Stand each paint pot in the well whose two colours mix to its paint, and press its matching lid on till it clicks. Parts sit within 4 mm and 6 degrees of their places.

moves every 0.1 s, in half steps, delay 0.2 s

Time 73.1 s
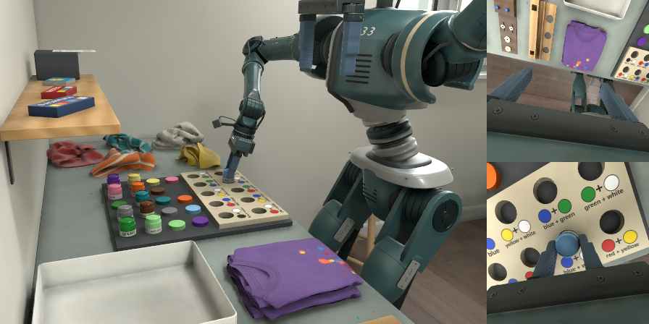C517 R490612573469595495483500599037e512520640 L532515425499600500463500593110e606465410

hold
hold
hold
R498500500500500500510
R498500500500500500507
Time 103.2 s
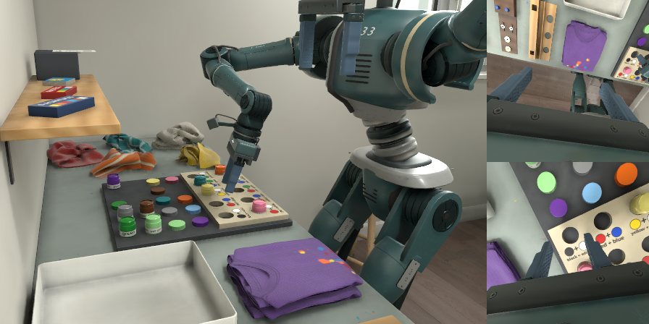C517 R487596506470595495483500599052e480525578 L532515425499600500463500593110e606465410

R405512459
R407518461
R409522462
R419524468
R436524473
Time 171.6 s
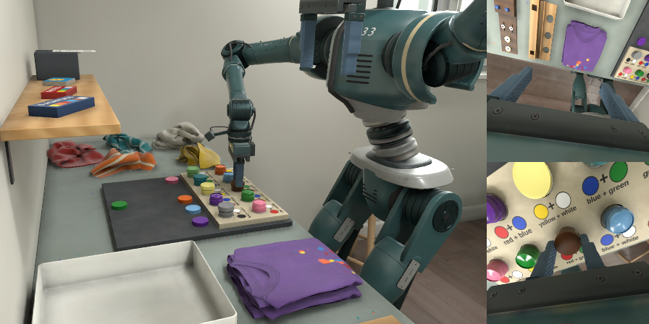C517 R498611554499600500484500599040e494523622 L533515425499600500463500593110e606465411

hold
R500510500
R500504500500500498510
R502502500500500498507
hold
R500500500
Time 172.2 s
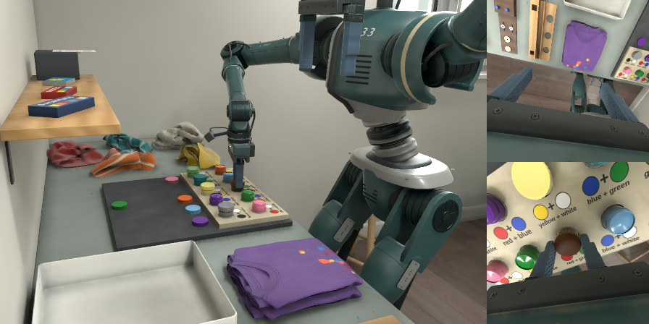C517 R498611554500600500484500599045e494523622 L532515425499600500463500593110e606465411

R498496500500500500508
R496484498
R488468495e498480502
R461460483e492476495
R434460471e482474479
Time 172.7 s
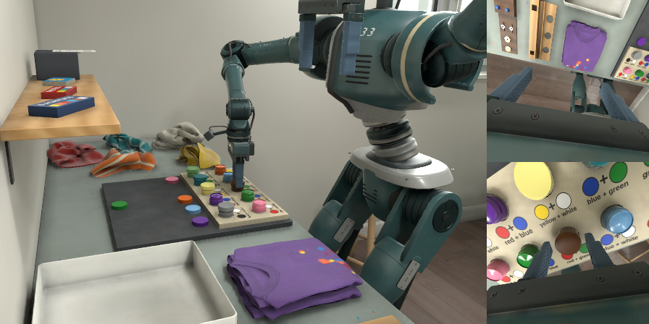C517 R497608554500600500484500599054e494522622 L532515425499600500463500593110e606465411

R413474464
R405492461
R403510461
R407522463
R421530468
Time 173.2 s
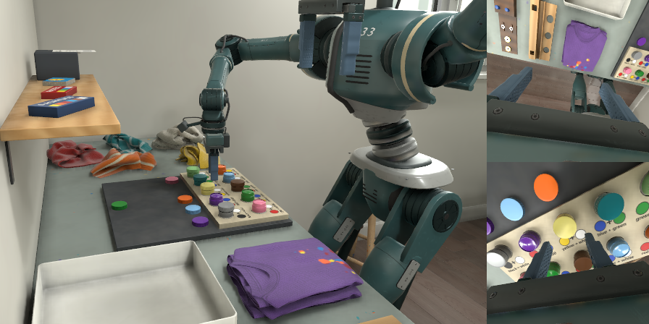C517 R475603544501600500484500599054e488519613 L532515425499600500463500593110e606465411

R440534474
R463530485
R481524493500498502500
hold
hold
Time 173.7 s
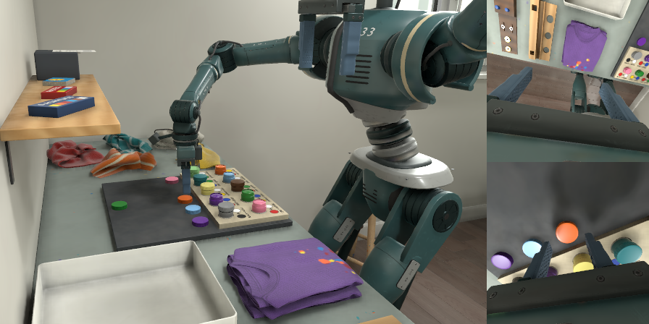C517 R462610539501600500484500599054e485523603 L532515425499600500463500593110e606465411

hold
R500520500
R498540500
R500540500
R500524500500500500474
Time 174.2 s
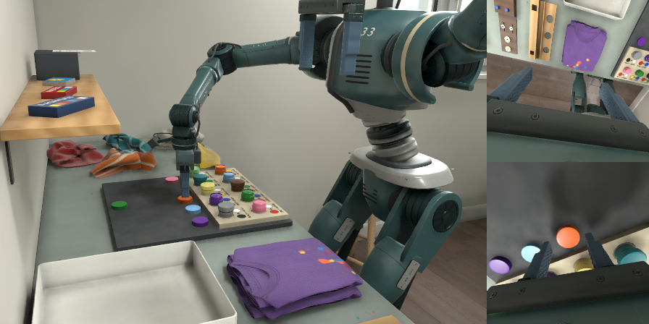C517 R461615538500600500483500599054e484526602 L532515425499600500463500593110e606465411

R502512502
hold
hold
hold
R502484502
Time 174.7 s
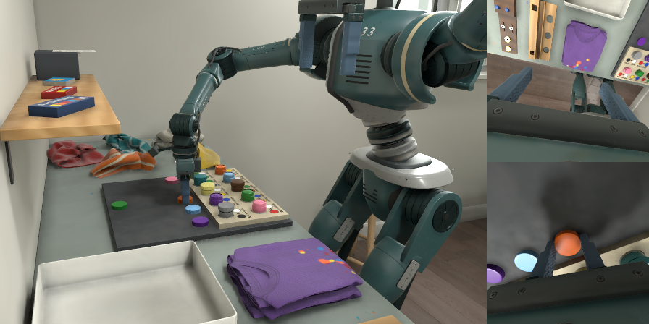C517 R461619539500600500483500599040e484527601 L532515425499600500463500593110e606465411

R502464506e501474516
R507438520e507460536
R515422537e516456557
R526428558e527460572
R534444576
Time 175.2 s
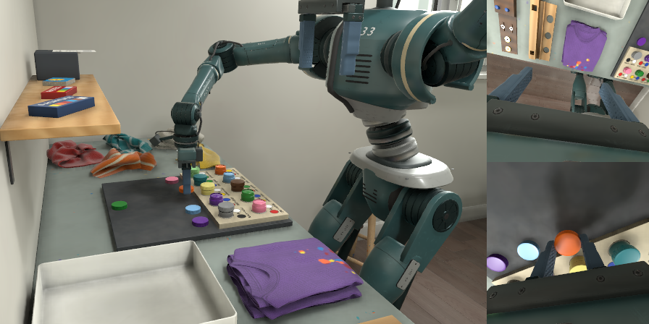C517 R463607543500600500483500599039e486520608 L532515425499600500463500593110e606465411

R539466589
R541482595
R541498597500502500500
R541508597
R541518595500500498500
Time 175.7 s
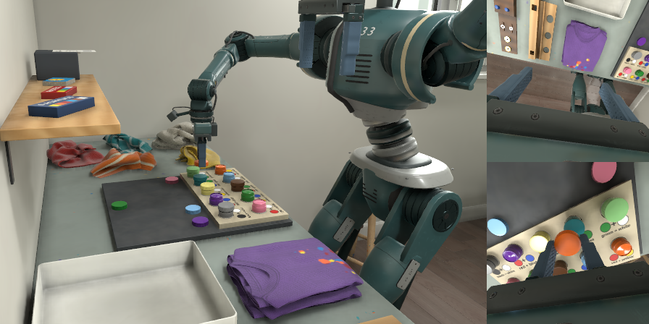C517 R473598566499600500483500599039e501515631 L532515425499600500463500593110e606465410

R539522591
R534526580
R529528564
R519524541
R510518523
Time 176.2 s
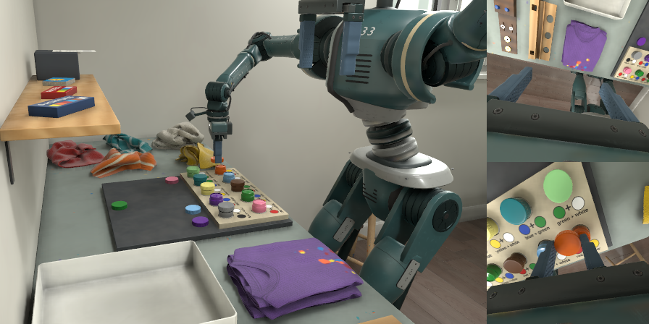C517 R482604589500600500483500599039e519516645 L532515425499600500463500593110e606465410

R503510510
R500504502
hold
hold
R500504500
R498510500
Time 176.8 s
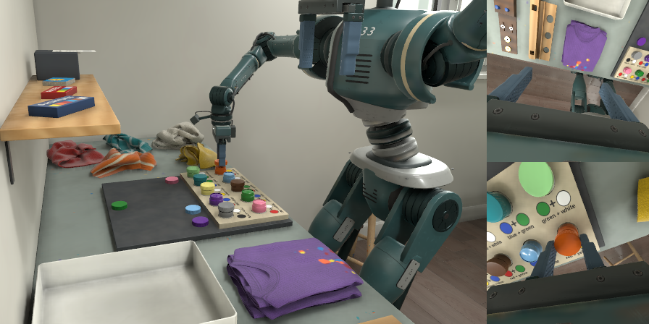C517 R483607592500600500483500599039e521516646 L532515425499600500463500593110e606465410

R498514500
R500516500
R500518500
R500520500
R500520500
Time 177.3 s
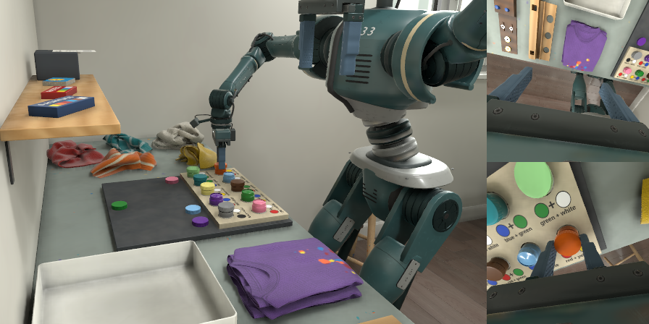C517 R483610592500600500483500599039e520516646 L532515425499600500463500593110e606465410

R500526500
hold
R502524502
hold
hold
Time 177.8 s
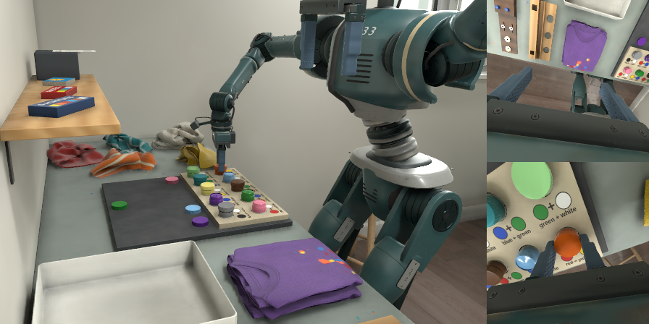C517 R483612592499600500483500599040e518517645 L533515424499600500463500593110e606465410

R502512502
R502506502500500498510
R502504500500500498507
hold
hold
R498496500500500500508
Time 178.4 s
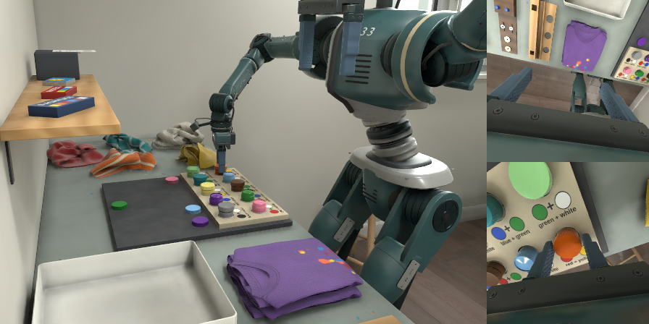C517 R483612592500600500483500599046e518517645 L532515425499600500463500593110e606465410

R492486499
R479474493
R453468483
R428470475
R409476468e441492462
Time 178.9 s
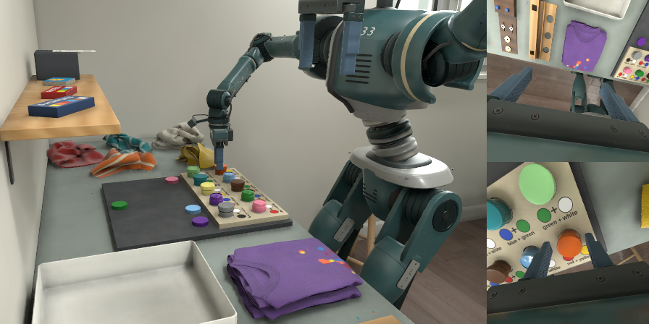C517 R478608590500600500483500599054e517516644 L532515425499600500463500593110e606465411

R405486467
R401498467
R407510467
R424522473
R442528478
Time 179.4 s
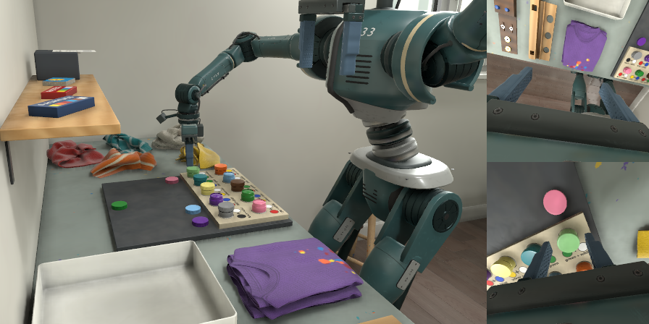C517 R456605582501600500483500599054e503516634 L532515425499600500463500593110e606465411

R467530488
R484522495
R496512500
R500504500
hold
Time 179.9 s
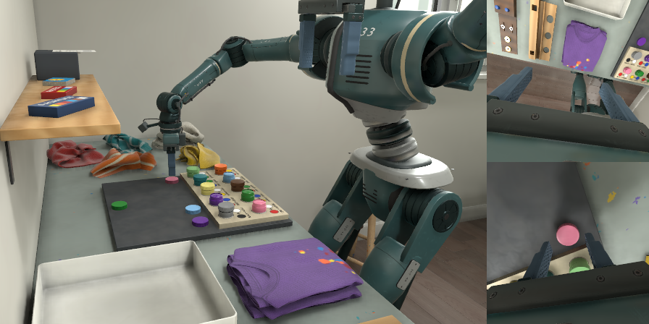C517 R445611578500600500483500599054e494520623 L532515425499600500463500593110e606465411

hold
R500520502
R500536500
R500536500
R500524500500500500474
R500512502
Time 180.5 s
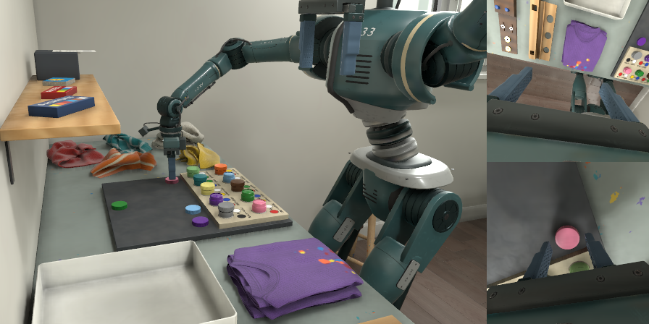C517 R445615578500600500484500599054e494522622 L532515425499600500463500593110e606465411

R502504500
hold
hold
hold
hold
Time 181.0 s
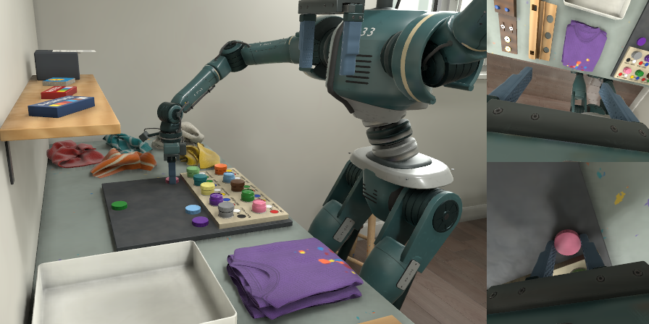C517 R446618578500600500484500599039e493523621 L532515425499600500463500593110e606465411

hold
R502484500
R506464496
R519440483
R536428467
R553434452500500500500e509470515
R564448441e502474506
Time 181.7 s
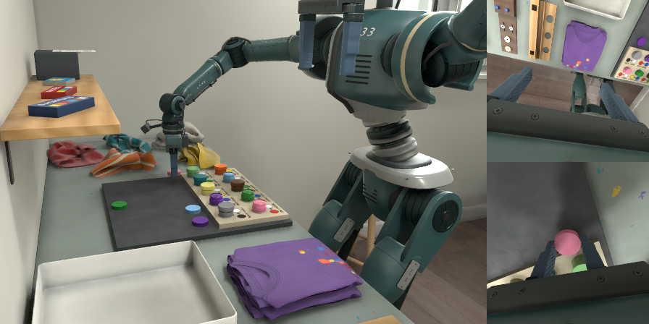C517 R450607575500600500484500599039e496518625 L532515425499600500463500593110e606465411

R571462435500500500500e496480496
R575472432e491490489
R577482430
R577488428
R577494428
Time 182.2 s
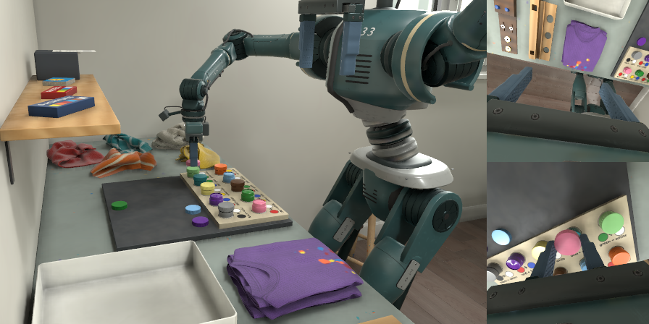C517 R468597558499600500484500599039e494514623 L532515425499600500463500593110e606465411

R577500430
R577504430
R577506428e467510434
R577510428e468514424
R577514430e470516420
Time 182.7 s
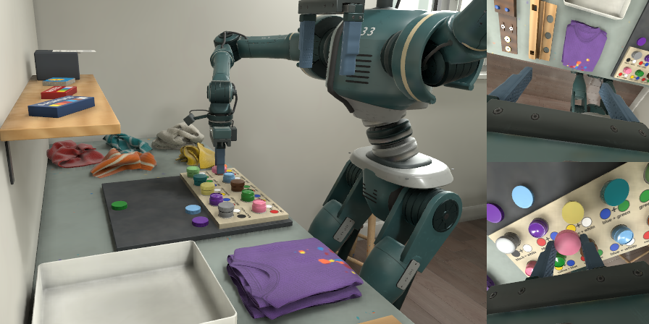C517 R489597539500600500483500599039e487516610 L532515425499600500463500593110e606465411

R575520432
R571524435
R562524441
R551526454
R532524472
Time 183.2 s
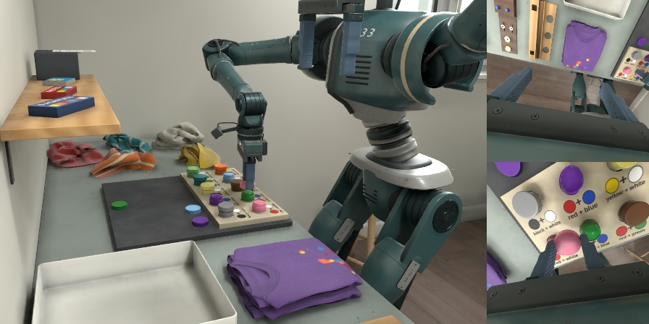C517 R507602523500600500483500599039e481521591 L532515425499600500463500593110e606465411

R515520485
R506512494
hold
hold
hold
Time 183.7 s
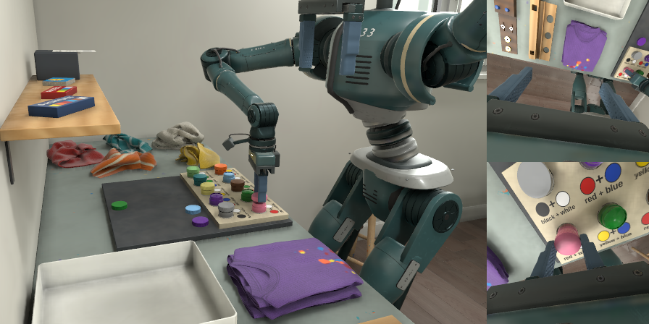C517 R513607517500600500484500599039e481527581 L532515425499600500463500593110e606465411

R498504500
R498508500
R500512500
R500516500
R500518500
R500520500
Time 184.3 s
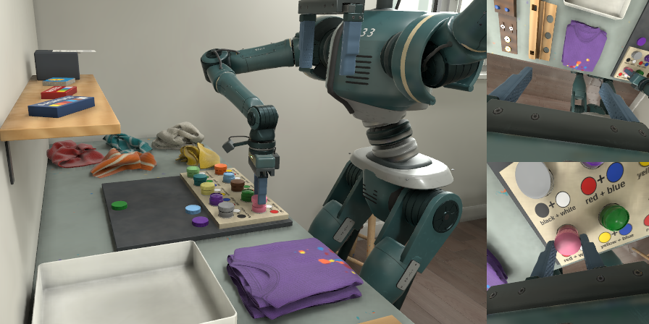C517 R513609517500600500483500599039e481528581 L532515425499600500463500593110e606465411

R500522500
R500528502
hold
R500524502
hold
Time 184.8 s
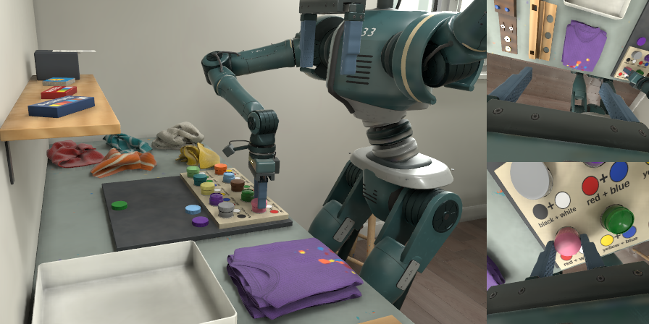C517 R513611517499600500483500599040e481530580 L533515425499600499463500593110e606465411

hold
R500512502
R500504502500500500510
R500502502500500500507
R500502500
hold
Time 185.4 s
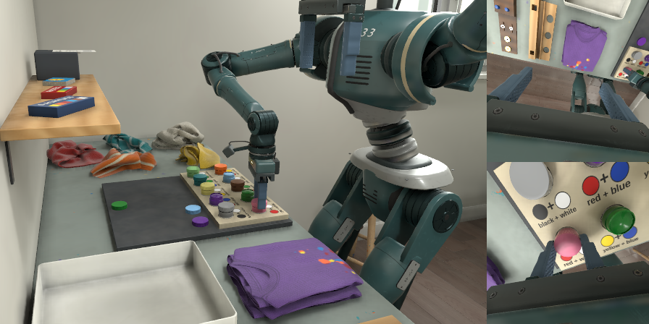C517 R513612517499600500483500599046e481530581 L532515425499600500463500593110e606466411

R500496500500500500508
R496482498
R488468495
R461456485
R432454473
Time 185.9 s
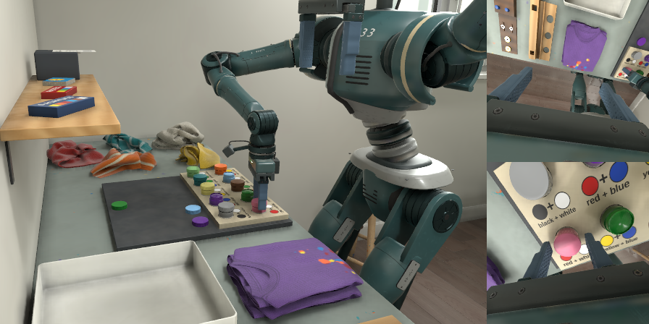C517 R512609517499600500483500599054e481528581 L532515425499600500463500593110e606465411

R409468464
R403488461
R401506461
R405520463
R419532468500500500500
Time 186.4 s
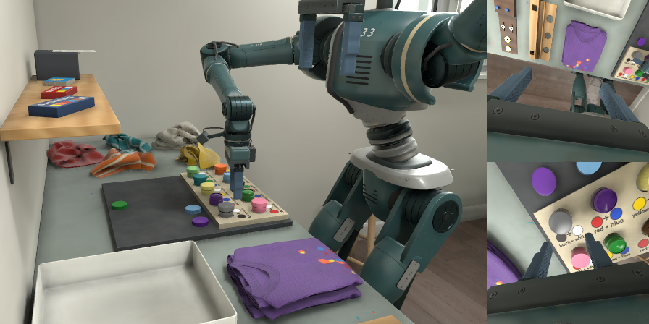C517 R492602509500600500483500599054e480523579 L532515425499600500463500593110e606465411

R440540476
R465538486
R486528495
R496514498
hold
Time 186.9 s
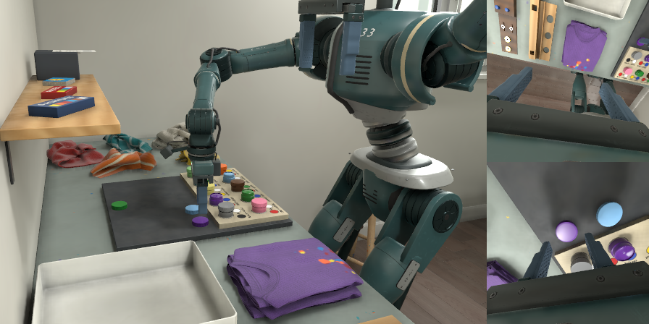C517 R476609502500600500483500599054e481527573 L532515425499600500463500593110e606465411

hold
hold
R500520500
R500536500
R500536500
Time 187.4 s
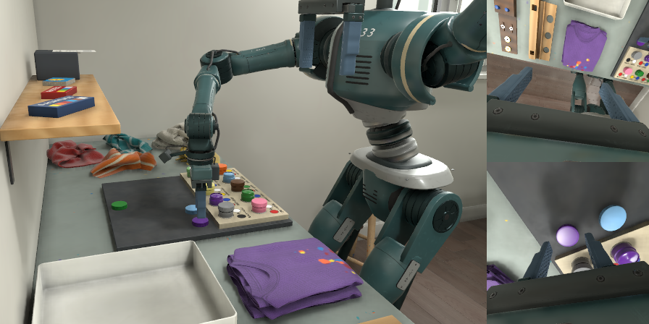C517 R476611502500600499483500599054e481528573 L532515425499600500463500593110e606465411

R500524500500500500474
R502512500
R502504500
hold
hold
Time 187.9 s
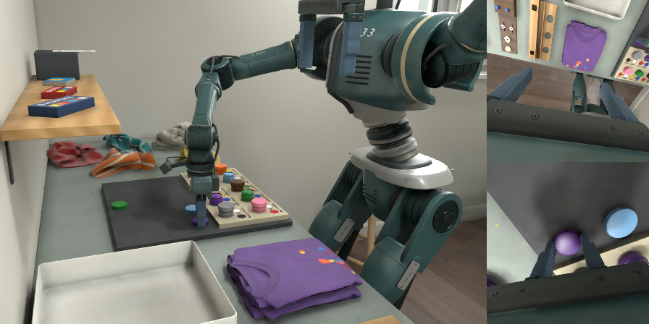C517 R476618502500600500484500599040e482532571 L532515425499600500463500593110e606465411

R500484502e496482502
R503462508
R508438524
R515426543
R523440569
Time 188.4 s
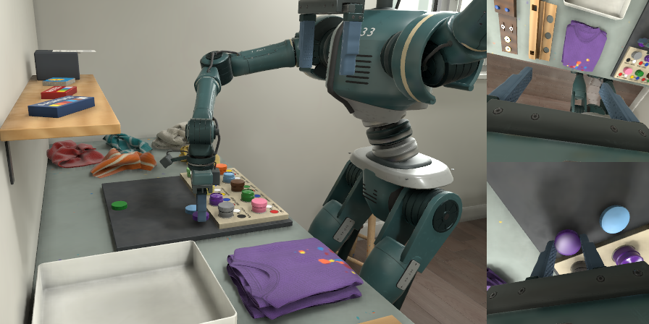C517 R476613503500600500483500599039e481529572 L532515425499600500463500593110e606465411

R530466586
R530494586
R523512571
R515522545
R508520524
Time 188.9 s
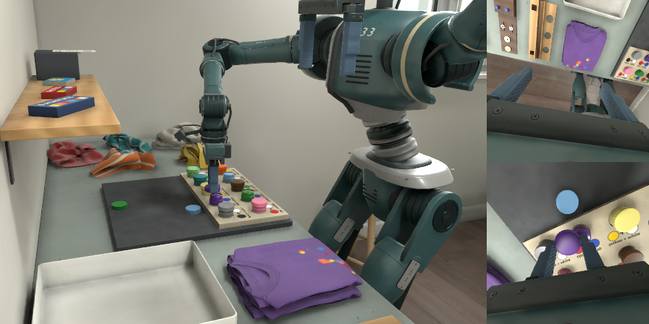C517 R483603522500600499483501599039e481521592 L532515425499600500463500593110e606465411

R503512508
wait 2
R500500500
hold
R500504500
R500510500
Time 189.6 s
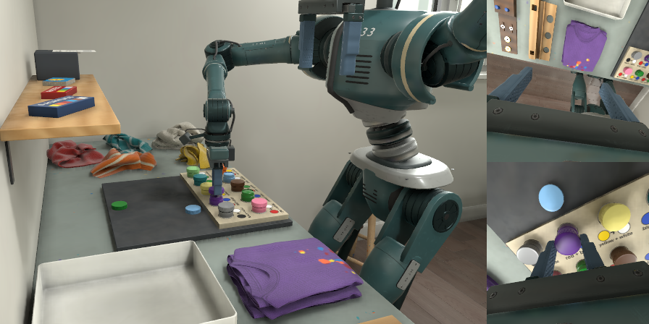C517 R484606527500600500483500599039e483522597 L532515425499600500463500593110e606465411

R500514500
R500516500
R500518500
R500520500
R500522500
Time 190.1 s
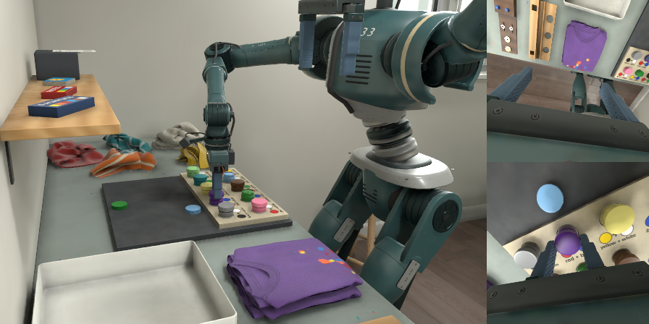C517 R484609527500600500483500599039e483524596 L532515425499600500463500593110e606465411

R500526502
R500528502
hold
hold
hold
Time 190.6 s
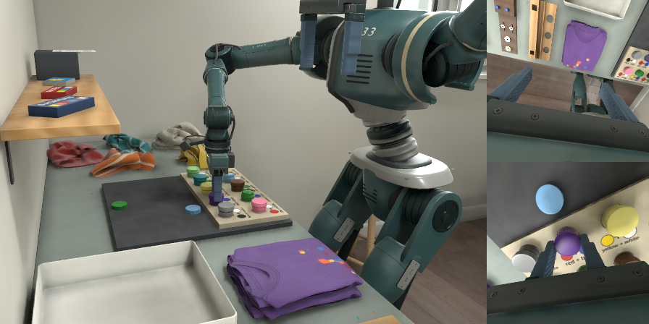C517 R484611527499600500484500599039e483525596 L533515425499600500463500593110e606465411

R500512502
R500504502502500498510
R500502502502500498507
R502500500500500500500
hold
R500498500500500500508
